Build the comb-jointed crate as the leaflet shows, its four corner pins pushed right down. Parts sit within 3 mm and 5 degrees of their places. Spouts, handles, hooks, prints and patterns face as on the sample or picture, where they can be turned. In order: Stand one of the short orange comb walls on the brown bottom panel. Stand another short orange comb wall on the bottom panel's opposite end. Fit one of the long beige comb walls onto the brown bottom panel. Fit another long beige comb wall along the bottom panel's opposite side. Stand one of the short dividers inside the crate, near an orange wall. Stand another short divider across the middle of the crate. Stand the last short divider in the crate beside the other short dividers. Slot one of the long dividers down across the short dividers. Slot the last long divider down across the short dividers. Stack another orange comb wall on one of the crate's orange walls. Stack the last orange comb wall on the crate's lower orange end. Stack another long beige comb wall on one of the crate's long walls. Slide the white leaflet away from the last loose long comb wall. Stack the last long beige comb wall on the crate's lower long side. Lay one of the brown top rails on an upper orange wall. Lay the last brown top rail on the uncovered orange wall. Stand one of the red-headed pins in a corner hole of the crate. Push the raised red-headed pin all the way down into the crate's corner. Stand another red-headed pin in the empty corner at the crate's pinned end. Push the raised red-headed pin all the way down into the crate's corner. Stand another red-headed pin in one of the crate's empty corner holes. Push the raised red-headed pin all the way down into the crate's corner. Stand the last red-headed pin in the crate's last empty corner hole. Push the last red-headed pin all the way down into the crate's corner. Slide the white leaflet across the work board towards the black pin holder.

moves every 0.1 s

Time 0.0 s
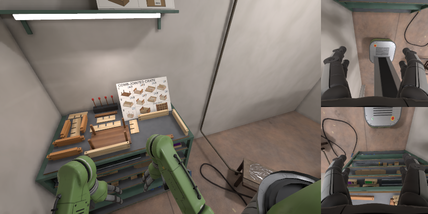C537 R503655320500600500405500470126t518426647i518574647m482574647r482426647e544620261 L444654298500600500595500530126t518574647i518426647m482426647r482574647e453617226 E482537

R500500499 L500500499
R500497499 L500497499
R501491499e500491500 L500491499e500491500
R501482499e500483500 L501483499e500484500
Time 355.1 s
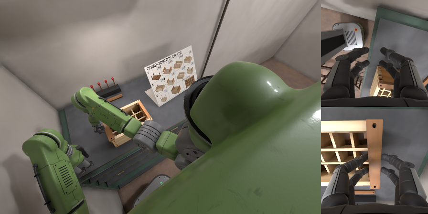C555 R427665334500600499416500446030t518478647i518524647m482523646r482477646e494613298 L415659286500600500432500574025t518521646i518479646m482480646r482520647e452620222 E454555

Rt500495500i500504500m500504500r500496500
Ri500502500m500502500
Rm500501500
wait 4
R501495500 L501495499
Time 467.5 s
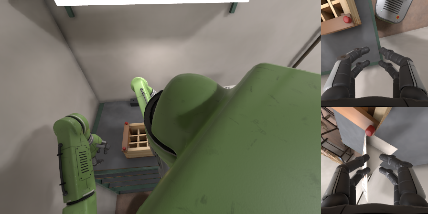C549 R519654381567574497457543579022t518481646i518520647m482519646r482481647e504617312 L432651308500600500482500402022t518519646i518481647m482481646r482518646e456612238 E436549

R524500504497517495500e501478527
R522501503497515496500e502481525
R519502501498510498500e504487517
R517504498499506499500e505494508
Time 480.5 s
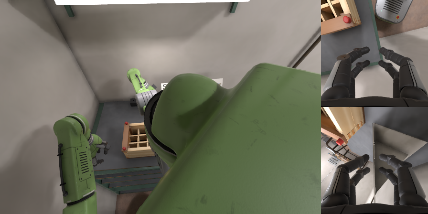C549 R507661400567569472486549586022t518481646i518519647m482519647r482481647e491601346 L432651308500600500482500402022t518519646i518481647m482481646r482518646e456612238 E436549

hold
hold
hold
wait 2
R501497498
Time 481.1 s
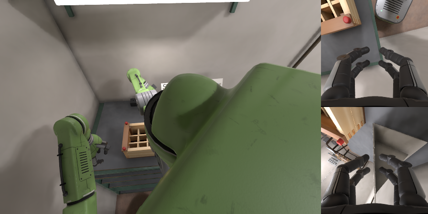C549 R506661400567569472486549586022t518481646i518519647m482519647r482481647e491601346 L432651308500600500482500402022t518519646i518481647m482481646r482518646e456612238 E436549

hold
hold
hold
R500498498 L500498498
hold
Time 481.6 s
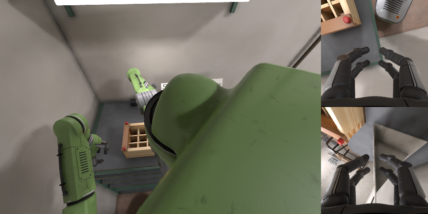C549 R506660400567569472486549586022t518481646i518519647m482519647r482481647e491600346 L432651308500600500482500402022t518519646i518481647m482481646r482518646e456612238 E436549

hold
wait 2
R495500497501500502500 L501500499
R488501497501500503500
R480501496502500505500
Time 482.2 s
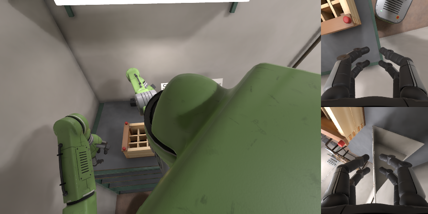C549 R504661399566570472485548586022t518481646i518519647m482519647r482481647e490601346 L432651308500600500482500402022t518519646i518481647m482481646r482518646e456612238 E436549

R475500495503500507500
R478497494505500510500
R483494494506500513500
R487492493506501515500
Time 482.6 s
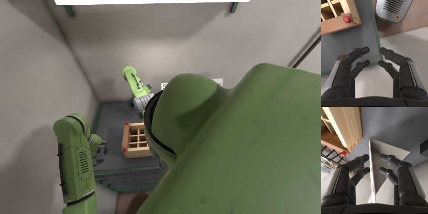C549 R494661398555580478479540589022t518481646i518519647m482519647r482481647e490603341 L432651308500600500482500402022t518519646i518481647m482481646r482518646e456612238 E436549

R488490493506500515500
R488490493506500515500
R488491494505500515500
R488492494505500515500
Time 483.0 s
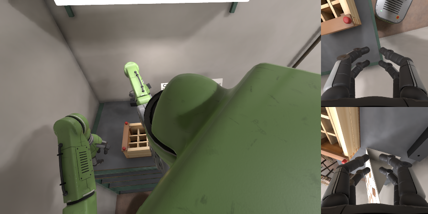C549 R489658397539591485472527592022t518481646i518519647m482519647r482481647e494607334 L432651308500600500482500402022t518519646i518481647m482481646r482518646e456612238 E436549

R487492494506500515500
R488492493506501514500
R489491493506501514500
R489491494506500514500
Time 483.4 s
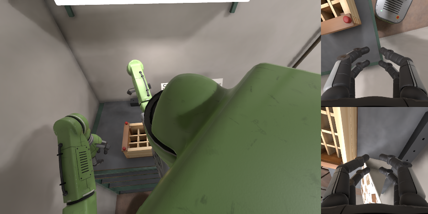C549 R483655395518598493468513594022t518481646i518519647m482519647r482481647e498612328 L432651308500600500482500402022t518519646i518481647m482481646r482518646e456612238 E436549

R489493495505500513500
R492495495503500510500
R495496497502500507500
R498498498
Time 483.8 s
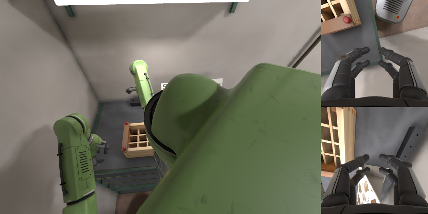C549 R478652394501600500467500594022t518481646i518519647m482519647r482481647e500617325 L432651308500600500482500402022t518519646i518481647m482481646r482518646e456612238 E436549

R500498498
hold
hold
R501498498 L501498498
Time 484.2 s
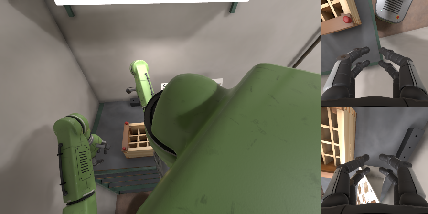C549 R478652393500600500467500594022t518481646i518519647m482519647r482481647e500617325 L432651308500600500482500402022t518519646i518481647m482481646r482518646e456612238 E436549

hold
hold
hold
hold
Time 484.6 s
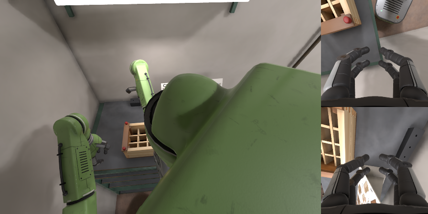C549 R478652393500600500467500594022t518481646i518519647m482519647r482481647e500616325 L432651308500600500482500402022t518519646i518481647m482481646r482518646e456611238 E436549

hold
hold
hold
hold
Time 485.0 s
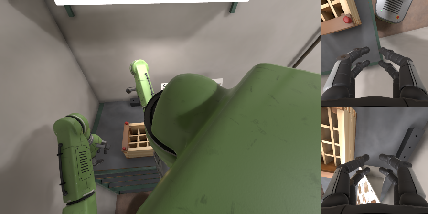C549 R478652393500600500467500594022t518481646i518519647m482519647r482481647e500616325 L432651308500600500482500402022t518519646i518481647m482481646r482518646e456611238 E436549

done
